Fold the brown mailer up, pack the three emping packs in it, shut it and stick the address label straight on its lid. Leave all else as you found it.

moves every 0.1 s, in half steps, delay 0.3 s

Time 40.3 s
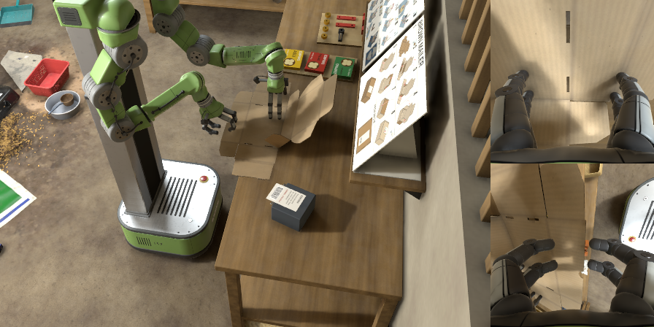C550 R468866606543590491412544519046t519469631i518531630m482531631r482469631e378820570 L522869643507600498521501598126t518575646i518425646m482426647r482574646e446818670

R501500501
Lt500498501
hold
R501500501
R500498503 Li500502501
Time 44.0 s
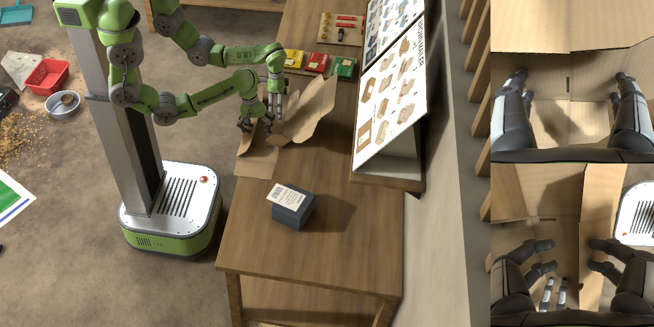C550 R501862599517598496404517520045t519469631i518529630m482530630r482469631e418818587 L522869643506600499520500598126t519574647i518425646m482426647r482574646e447818669

R504504520i500500501 L494524524i500509503 B501490500
R506504524m500497500 L496524528 B501489500
R505504527 L497524530 B502488500
R504504529i500501500m500498500 L495524531 B502487499
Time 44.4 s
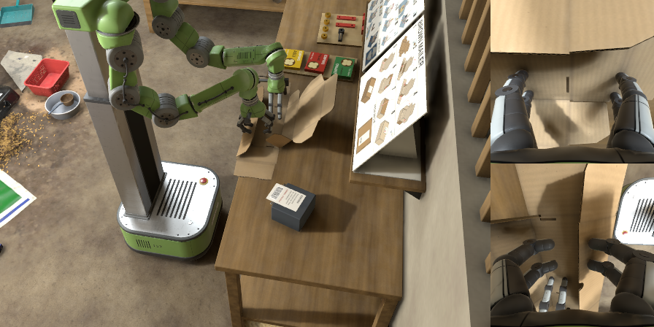C550 R501862599517598496404517520045t519469631i518530630m482530630r482469631e418818585 L522869643506600498519500598126t518574647i518425646m482426647r482574646e446818668

R507504532 L495524534500502500500t500496501i500510503 B502486499
R505504533 L497524535 B502485500
R504504534i500501501 L496524538i500510503 B502484500
R505504536 L496522538 B502484500
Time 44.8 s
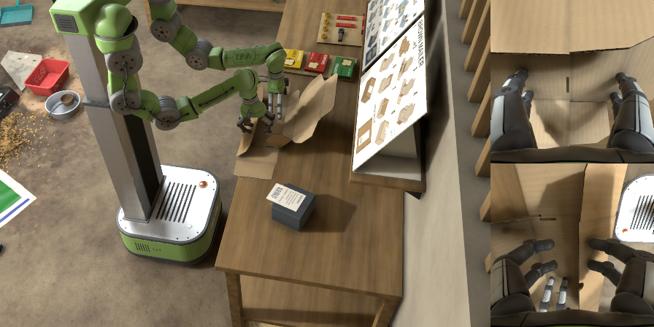C550 R501862599517598496404517520045t519469631i518530630m482531630r482469631e419818581 L522869643506600498519500598126t518574646i518425646m482426647r482574646e445819664

R505504536 L496522541t500496502i500511504 B502484499
R503504537 L496522541i500512504 B503483499
R505504539500500500500m500498501 L498522542 B503482500
R505504539 L496522541t500496502i500512505 B502482500
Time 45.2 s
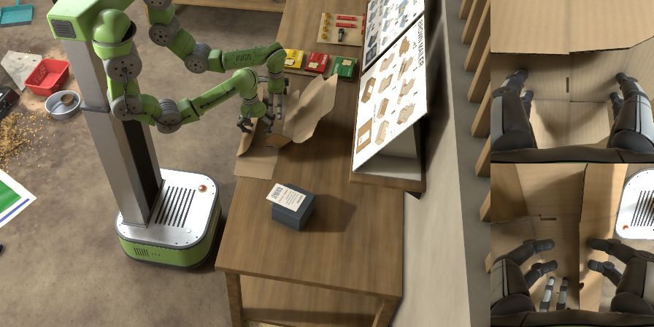C550 R501862600517598496404517520046t519469631i518531631m482531630r482469631e420817577 L522869643506600499519500598126t518574646i518424645m482426647r482574646e444819660

R506504537 L496522541 B502483500
R505504539i500500499 L496522541i500513505 B502483499
R505504539 L496524541 B503483499
R503504537 L496524541i500513505 B502484500
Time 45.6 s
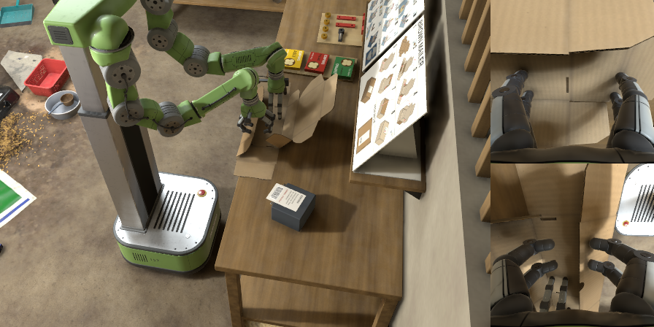C550 R501862599517599497404517521046t519469631i518531631m482531631r482469631e422817572 L522869643506600499520500598126t518574646i518425646m482426647r482574646e443819654

R504504534 L496524538 B502484500
R504504534 L496524538i500514505 B502485500
R504504534m500497500 L495524537 B502485500
R504504531 L495524534 B502487500
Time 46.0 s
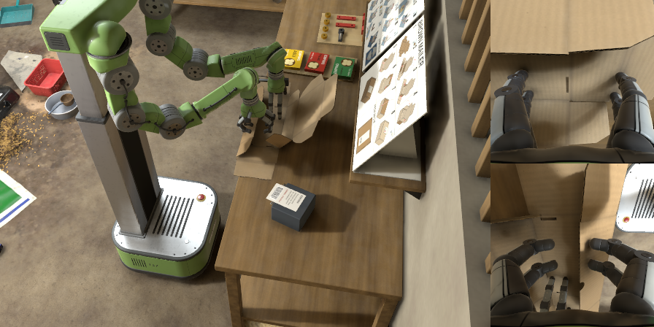C550 R501862600517599497404517520046t519469631i518531630m482531631r482469631e424816568 L522869643506600499520500598126t518573647i518425646m482426647r482574646e443819649

R502504530 L495524531t500498501i500515504 B502487499
R503504527 L494524529 B502489499
R503504524 L496524528i500516504 B501489500
R503504521 L496524525i500515505 B501491500
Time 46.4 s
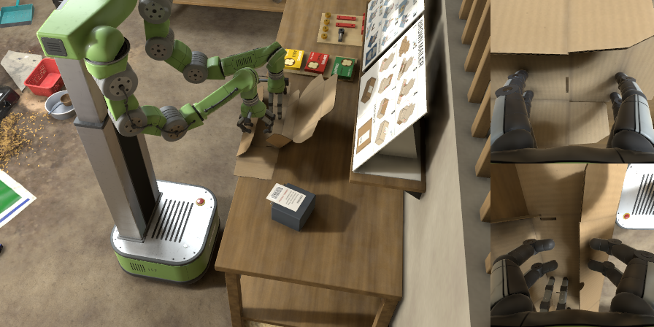C550 R501862600517599497404517521046t519469631i518531630m482531631r482469631e426815565 L522869643506600499520500598126t518573647i518424646m482426647r482574646e442819645

R503504519 L496524522i500516505 B501492500
R503504516 L495524518 B501494500
R503504513 L495524515 B501495500
R501504510 L494524514t501498501i500517506 B501497500
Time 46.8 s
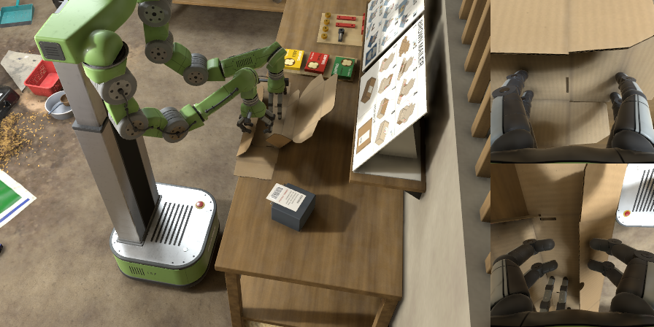C550 R501862600517599497404517521046t519469631i518531630m482531630r482469631e427814563 L522869643506600499520500598126t518573647i518425646m482426647r482574646e443819641

R501504507 B500498500
hold
L493524507500500500500i500518506
hold
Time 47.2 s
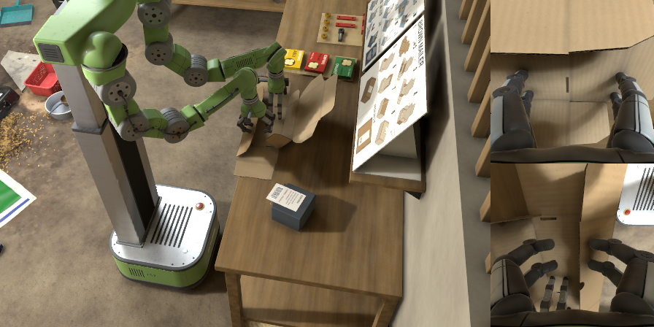C550 R501862600517599497404517521046t519469631i518531630m482531631r482469631e427814562 L522869643506600499520500598126t518573647i518425646m482426647r482574646e443819640

L494524505t500499501
hold
Li500519506
hold
Lt501499500
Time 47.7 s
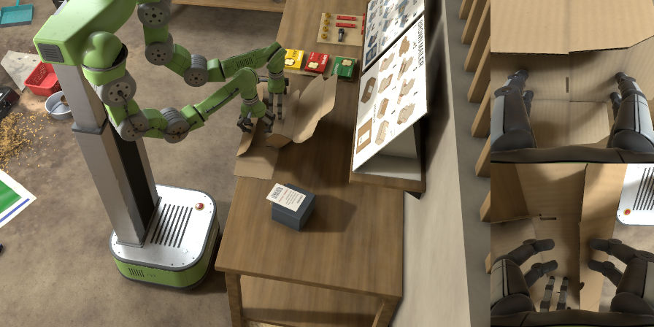C550 R501862600517599497404517521046t519469631i518531630m482531631r482469631e427814561 L522869643506600499520500598126t518573647i518425646m482426647r482574646e443818639

hold
Li500519506
R500500503500500500500 L501502501500500500500
R473492505499498493500 L497510503t501500501i500520506
R442484506497498484500 L494522505500502497500
R429492480502498490500 L488526505i500514503
R440510444514498504500 L487528503i500513503
R457526415522496515500m500500499 Lt500500499
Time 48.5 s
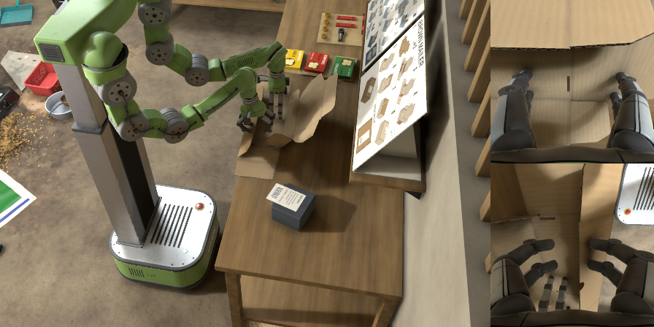C550 R500861600518598497404519520046t519469631i518531630m482530631r482469631e425814561 L523868643505600498520501598126t519574647i518430648m482426647r482574646e443818640

R466532404526496523500m500501500 Li500511503
R474532408526498523500m500502500 Li500510503
R484532418524498521500 Li500509503
R512530447515498514500 Lt500498501
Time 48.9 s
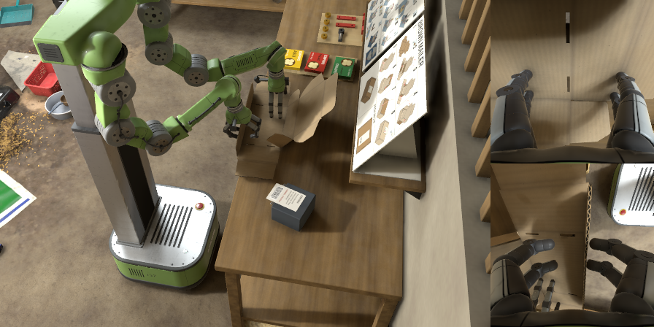C550 R488861591519598506404517520046t519469631i518531630m482529631r482469631e412820550 L522868643507600498519501598126t519574647i518430648m482426647r482574646e443818640

R545526479 Li500508503
R565512507500500503500 Li500507502
R567498524500500503500 Li500506502
R558486542500500503500 Li500506502
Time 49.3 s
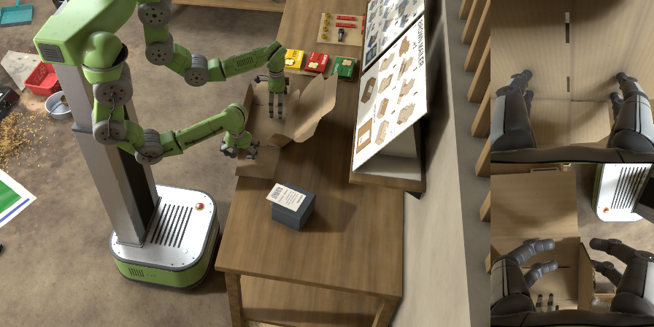C550 R484867575506597522402501519046t519469631i518531630m482530630r482469631e408821544 L522868643506600497519501598126t519574646i518430648m482426647r482574646e443818640

R545484556500500503500 L490526501501502499500i500505502
R526484568500500503500
R510488571500500503500 Li500504502
R494496572m500498500 Li500503502
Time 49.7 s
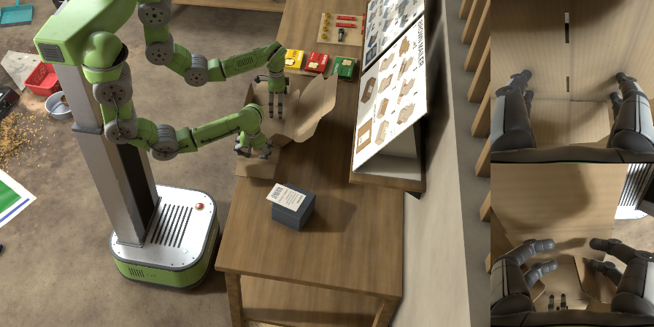C550 R498869578502597523402498519046t519469631i518531630m482532631r482469631e422818547 L522868644506600498519501598126t518574646i518429648m482426647r482574646e443818640

R485506567501500501500m500499500r500500499 Li500503501
R483508547 Li500502501
R492504524 L490528501i500502501
Rm500501500 Li500501501
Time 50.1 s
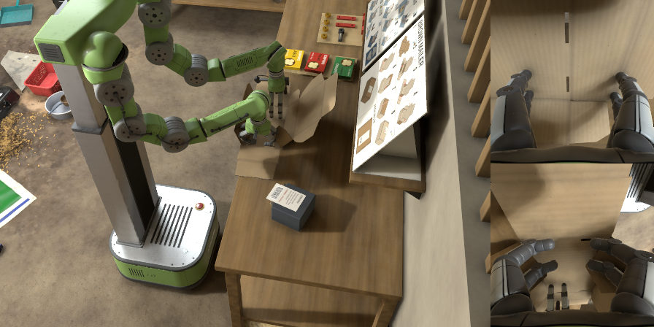C550 R501866592500597523402496518046t519469631i518531630m482530631r482469631e429816553 L523868644506600498519501598126t519574646i518429648m482426647r482574646e443818640

hold
Li500501500
Rm500502500
Lt500500501i500500499
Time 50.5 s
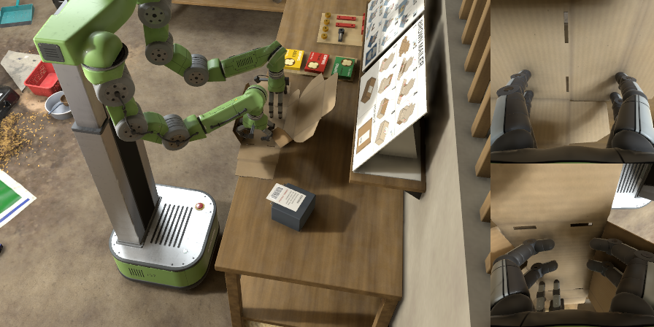C550 R498867599499597523402495518046t519469631i518531630m482530631r482469630e428816555 L523868644507600498520501598126t519573647i518428648m482426647r482574646e443818640

hold
Lt500501500i500499500
R499500501
hold
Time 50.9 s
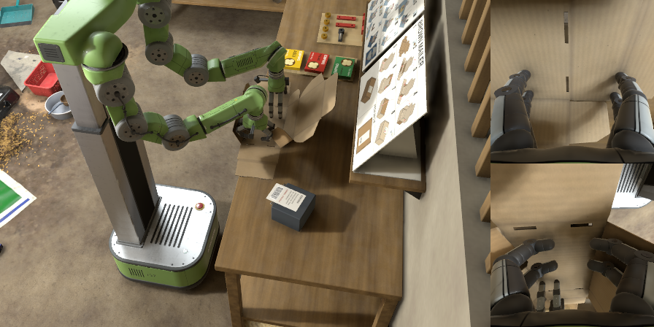C550 R498868599499597523402495518046t519469631i518531630m482531630r482469630e428816555 L522869644507600498520500598126t519573647i518428647m482426647r482574646e443818640

hold
R500500500m500502500 Li500499500
Lt500502499
R500482500 Li500498500
R503440500
R506406498t500497503i500504504m500505504r500496504 Lt500503499i500498500
R503402492499506499500t499492509i500506510m500512513r500494510
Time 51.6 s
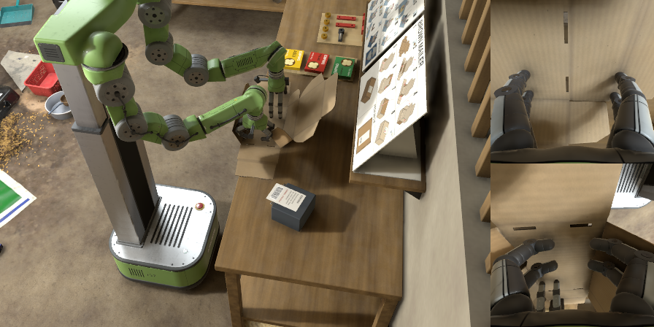C550 R498868599499597523402495518046t519469631i518531630m482531630r482469630e428816555 L522869644507600498520501598126t518573647i518427647m482426647r482574646e443818640

R498422483497514497500t499486515i500513515m500514516r500486515
R488452468498524494500t500485512i500511511m500509510r500489511 Li500498499
R480478456498532491500i500511506m500507504r500489506 Li500497499
R476490452499538490500i500506502m500503501r500494502
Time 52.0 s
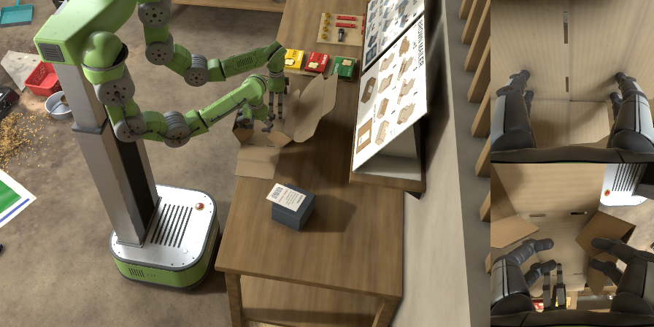C550 R499852598501597523402496520054t519466634i518535635m482537636r482465635e430812555 L522869644507600498520501598126t518573647i518427647m482426647r482574646e443818640

R476492452498540489500t500499500 Lt500504499
R476494452496540490500t500499500
R474496453496540490500t499500500i500494500m500494500r500506500
R470502451498542489500t500505499i500494500r500506500
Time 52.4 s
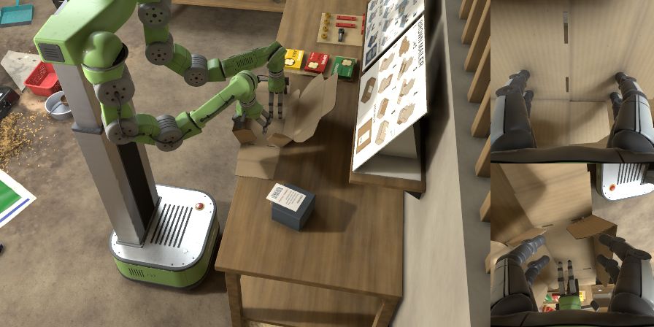C550 R496845590512597521409502540082t519451647i518549646m482549646r482452646e422814551 L522869644507600498520501598126t518573647i518426647m482426647r482574646e443818640

R463512452497546487500t500505499r500506499
R456522453495550486500t500504500i500497499m500497499 Li500497499
R450532456495556483500t500502500
R443540457497560481500t500501500i500499500m500499500
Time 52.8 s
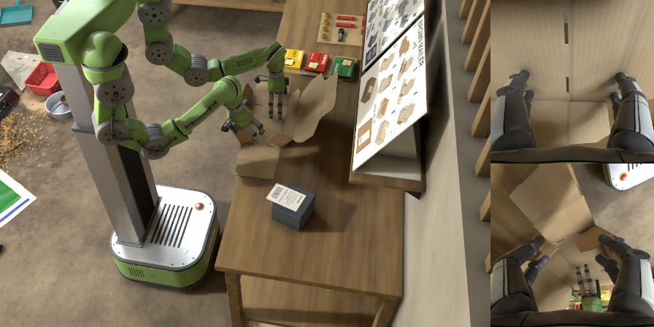C550 R491844580524596515422509562081t518451647i518547646m482547646r482453646e410819547 L522869644507600498520501598126t518573647i518426647m482426647r482574646e443818640

R440546457497562481500t500501499i500500499m500500499
R439548455497564481500t500501499 Li500498498
R439548455497564481500 Lt500504498
R439550455497564481500
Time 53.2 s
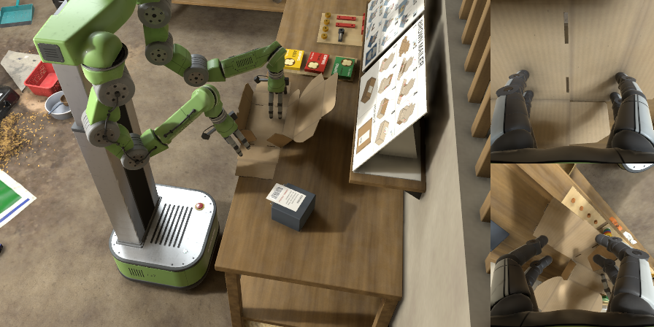C550 R480850569540592499458519589071t518456646i518543646m482543646r482457645e392823540 L522869644507600498520500598126t518573647i518426647m482426647r482574646e443818640

R444554461497562479500i500500501
R456566469501558475500m500500501
R473584479505550469500 Li500499500
R489602491509542462500 Lt501503500i500499501
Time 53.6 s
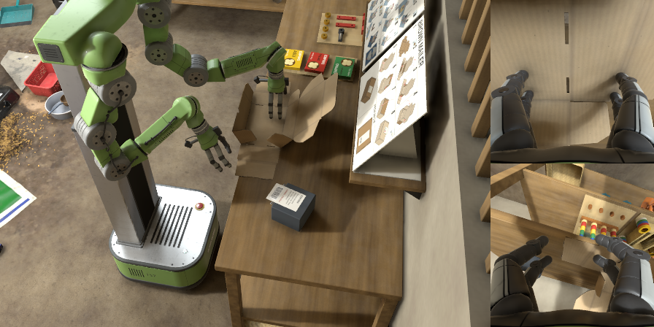C550 R469858559547586480498523597070t518457645i518543645m482543645r482457645e378824529 L522869644507600498520500598126t518574646i518425646m482426647r482574646e443819639

R510596496512532462500 Lt501502500i500500501
R540556494517516477500 Lt501502500i500500501
R554510492522504489500
R544472496522500489500 Li500501501
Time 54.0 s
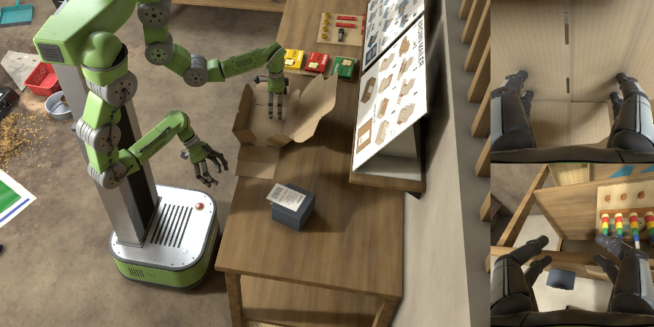C550 R461876552553575461543515589070t518457645i518543646m482543646r482457645e376824521 L522869644507600498520500598126t518574646i518425645m482426647r482574646e442819639

R530454500522498486500
R526454509526496485500
R530460516529492485500t500502500i500498500m500498500r500503500 Li500502501
R533462525532486491500t500506499i500492499m500493499r500508499
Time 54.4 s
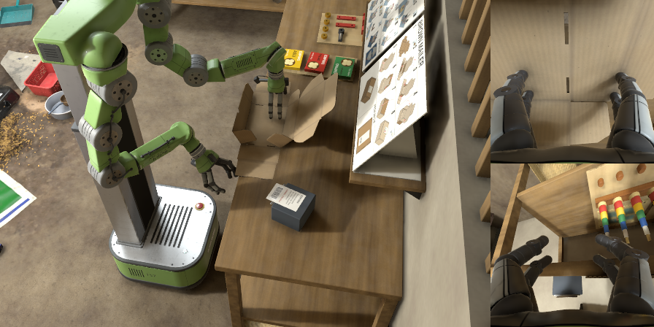C550 R470881551560572466551498586070t518457645i518543646m482543646r482457645e374825523 L522869644507600499520500598126t518574647i518424646m482426647r482574646e442819639

R532466530531482496500t500509499i500487499m500490499r500513499
R529466536530480503500t500499499i500501499m500505499r500498499 Li500503501
R523468535525476510500i500506499m500510499 L491524502
R518472535517472517500m500514499
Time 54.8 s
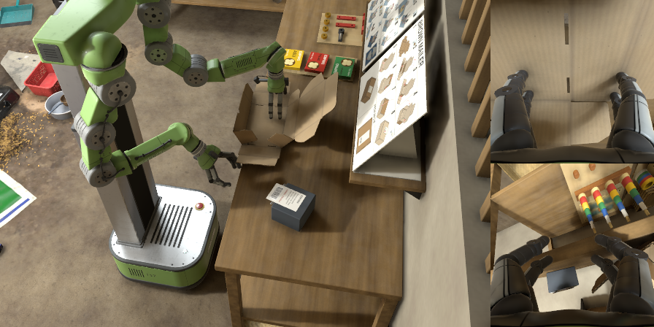C550 R475872554568572485545476586066t518459645i518541646m482538645r482460645e367823524 L522869643507600498519500598126t519574647i518425646m482426647r482574646e443819639

R515472535513472521500t500500499i500502500m500505500r500498500
R513474536510472523500t500500498i500500498m500502498r500500498 Li500504502
R515472535505472527500t500502497i500498497m500498497r500501497
R517466531502474530500t500504499i500493499m500493499r500507499 Lt500501499
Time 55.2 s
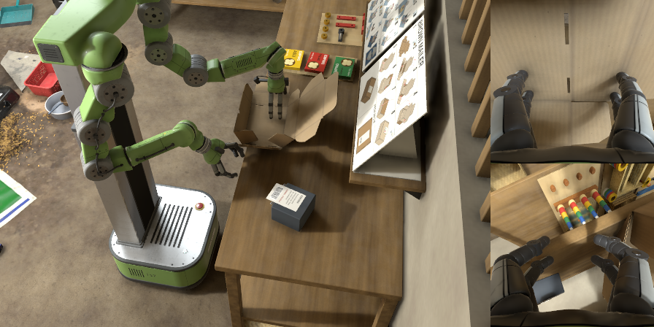C550 R479866562564576509532463587066t518459644i518541644m482540644r482459644e367823531 L522869643507600498519500598126t519575647i518425646m482426647r482574646e442819639

R520458522498474531500t500512498i500484497m500484497r500516497 Li500505502
R528448510495476534500t500516496i500478495m500478495r500523495
R534442505492478534500t500510497i500486496m500486496r500514496
R541442507492482534500t500507497i500489496m500489496r500511496 Lt500500501
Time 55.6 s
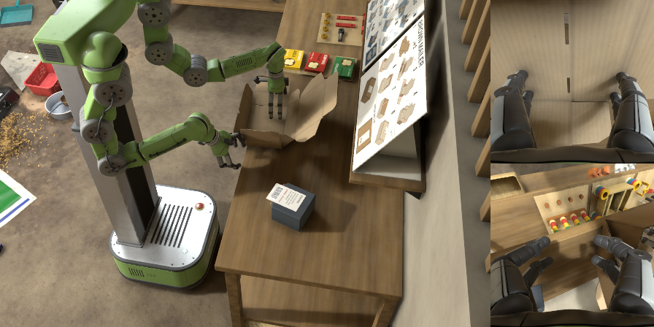C550 R481861568547585523522464591062t518461642i518539642m482538642r482461642e379826537 L522869643507600498519500598126t519575646i518424646m482426647r482574646e442819639

R547448514491486532500t500488501i500514497m500514497r500486497 Li500506503
R557456525487492530500t500489497i500517498m500520496r500483498
R553466539487496525500t500488501i500519502m500523501r500482502 Lt499500500i500507503
R537478550492498515500t500495500i500513502m500511502
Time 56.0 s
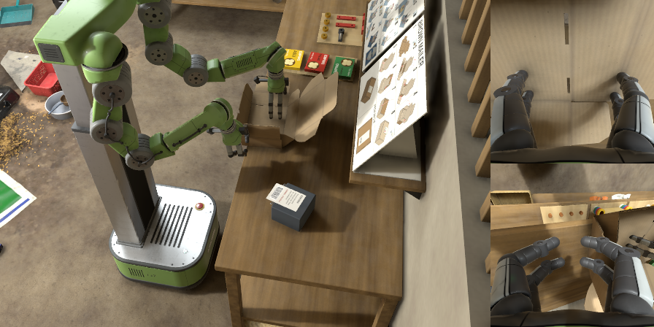C550 R486850569524594524514472595028t518475638i518519638m482519638r482481638e403824542 L522869643507600498519500598126t519575646i518425646m482426647r482574646e442819639

R521488548i500506502m500505503 Lt499499500
R509494532499500501500i500501500m500501502
Ri500499500m500500502
Li500508503
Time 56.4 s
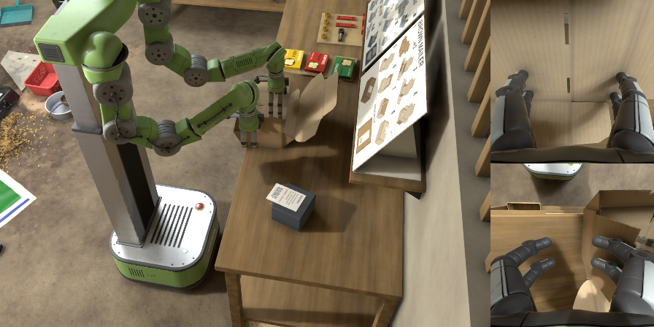C550 R496843576506598518515482597060t518462639i518538638m482539637r482463638e424814548 L522869643507600498519500598126t519575646i518425646m482426647r482574646e442819639

hold
Li500509502
Rm500499500 Lt500498501
R504504486 Li500509503
